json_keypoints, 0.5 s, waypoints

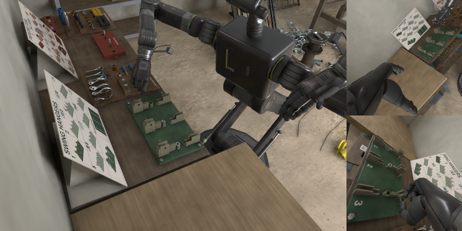R 467 -225 75, 17 -8 -98, 68 73 6, 3, tips 18 33 106, 18 59 108, 7 44 67, -10 41 60, -21 40 55. L 326 366 311, 0 0 -100, -87 49 0, 96, tips 15 12 123, 21 -106 124, 4 -106 125, -13 -107 122, -28 -104 102. Base. Camera 999 546 861, -48 -52 -71, -75 67 2
{"right": {"points": [445.9, -215.7, 192.5, 459.0, -233.1, 73.9, 474.5, -216.4, 75.3], "thumb": [17.5, 33.2, 106.1], "index": [18.2, 58.7, 108.3], "middle": [6.6, 43.5, 67.2], "ring": [-9.7, 41.3, 60.4], "little": [-21.1, 40.0, 54.6]}, "left": {"points": [326.0, 366.0, 431.2, 275.2, 394.6, 311.4, 376.3, 337.8, 311.0], "thumb": [15.1, 12.0, 123.1], "index": [21.1, -105.7, 124.2], "middle": [4.0, -106.2, 125.3], "ring": [-12.5, -106.9, 121.5], "little": [-28.1, -104.4, 102.2]}, "base": [0.0, 0.0, 0.000]}

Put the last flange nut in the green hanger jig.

{"right": {"points": [441.7, -184.8, 160.6, 452.1, -196.4, 41.2, 467.1, -183.3, 42.9], "thumb": [17.5, 35.2, 105.1], "index": [19.2, 54.7, 106.3], "middle": [6.6, 43.5, 67.4], "ring": [-9.7, 41.3, 59.4], "little": [-21.4, 40.7, 54.9]}, "left": {"points": [326.4, 366.1, 431.1, 275.5, 394.7, 311.3, 376.6, 337.8, 311.0]}, "base": [0.0, -0.1, 0.000]}
